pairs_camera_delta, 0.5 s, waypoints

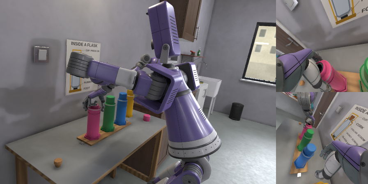R -53 -61 1333, -13 96 25, -89 0 -46, 47, tips 15 16 124, 24 78 125, 6 78 125, -10 41 66. L -254 98 1035, -12 96 25, 99 9 12, 78, tips 15 0 124, 23 -93 125, 6 -94 125, -10 -41 66. Base. Camera 571, 13 -96 -24

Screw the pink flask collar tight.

R: position x=+0 y=+0 z=+0 grip=-1 thumb thumb_x=+0 thumb_y=+0 thumb_z=+0 index index_x=+0 index_y=+0 index_z=+0 middle middle_x=+0 middle_y=-1 middle_z=+0 ring ring_x=+0 ring_y=+0 ring_z=-1 | L: position x=+0 y=+0 z=-1 rotation rx=+0.8 ry=-8.2 rz=-2.0 grip=-26 thumb thumb_x=+0 thumb_y=-23 thumb_z=-1 index index_x=+0 index_y=+13 index_z=+0 middle middle_x=+0 middle_y=+13 middle_z=+0 ring ring_x=+0 ring_y=+0 ring_z=-3
